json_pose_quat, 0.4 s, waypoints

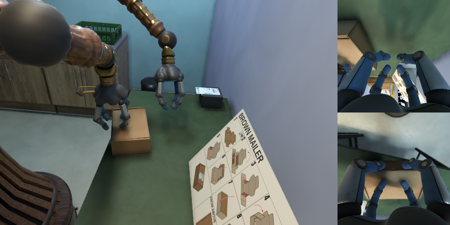R 581 -21 888, 6 0 -100, 68 73 5, 70, tips 0 -46 179, 46 0 179, 1 44 178, -44 -2 178. L 822 37 922, 3 -46 -89, 71 64 -31, 32, tips 0 25 179, 26 0 179, 0 -26 179, -26 0 179. Base. Camera 667 -807 1453, 15 82 -55, 99 -13 6
{"right": {"position": [0.581, -0.021, 0.888], "rotation": [0.029, 0.367, 0.930, 0.014], "gripper": 0.070, "thumb": [0.000, -0.046, 0.179], "index": [0.046, 0.000, 0.179], "middle": [0.001, 0.044, 0.178], "ring": [-0.044, -0.002, 0.178]}, "left": {"position": [0.822, 0.037, 0.922], "rotation": [0.107, 0.369, 0.898, -0.214], "gripper": 0.032, "thumb": [0.000, 0.025, 0.179], "index": [0.026, 0.000, 0.179], "middle": [0.000, -0.026, 0.179], "ring": [-0.026, 0.000, 0.179]}, "base": [0.000, 0.000, 0.000]}

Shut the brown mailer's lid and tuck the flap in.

{"right": {"position": [0.581, -0.022, 0.886], "rotation": [0.128, 0.360, 0.923, 0.055], "gripper": 0.071, "middle": [0.001, 0.045, 0.179], "ring": [-0.046, 0.000, 0.179]}, "left": {"position": [0.880, 0.112, 0.944], "rotation": [0.143, 0.262, 0.928, -0.221], "thumb": [0.000, 0.026, 0.179], "index": [0.027, 0.000, 0.178]}}
